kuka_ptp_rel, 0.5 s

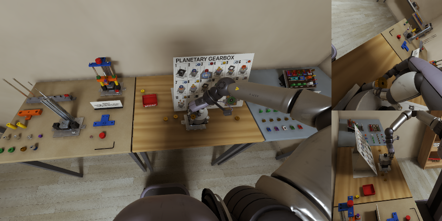R joints 113 60 47 103 135 50 104, 436 -161 128, 0 -2 -100, -3 100 -2, 10, tips 13 24 104, 12 57 106, 6 36 57, -8 34 51. Torso joints 808. Base. Camera 121 -6 669, 55 -4 -83, -7 -100 0

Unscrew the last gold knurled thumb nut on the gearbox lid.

PTP_REL {A1 -6.22, A2 -19.69, A3 4.69, A4 -15.81, A5 -6.29, A6 33.05, A7 -47.48}
GRIP(0.0)
SET_thumb({thumb_x -1.2, thumb_y -0.8, thumb_z 0.2})
SET_index({index_x -0.4, index_y -1.0, index_z -0.5})
SET_middle({middle_x 0.1, middle_y 1.0, middle_z -2.0})
SET_ring({ring_x 0.0, ring_y 1.0, ring_z -2.7})
